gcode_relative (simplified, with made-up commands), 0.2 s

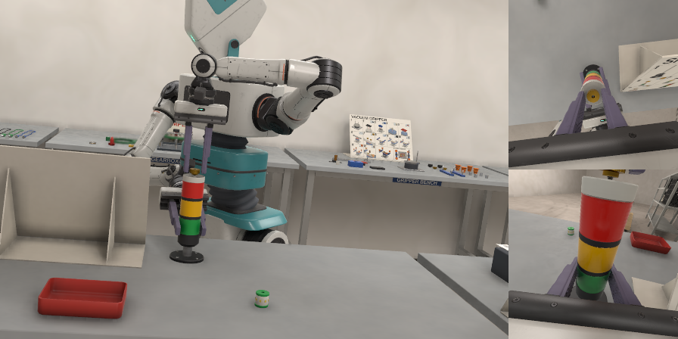R 424 279 84, 50 80 -34, 84 -54 0, 54. L 412 262 240, 0 0 -100, 78 -63 0, 33. Base. Camera 1518 1425 514, -74 -65 -16, -67 74 11

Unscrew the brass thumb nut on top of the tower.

T1 G91 G1 X0.0 Y0.0 Z0.0 A0.0 B0.0 C0.0 S44.3
T2 G91 G1 X0.2 Y-0.6 Z0.6 A0.0 B0.0 C-25.8 S33.3
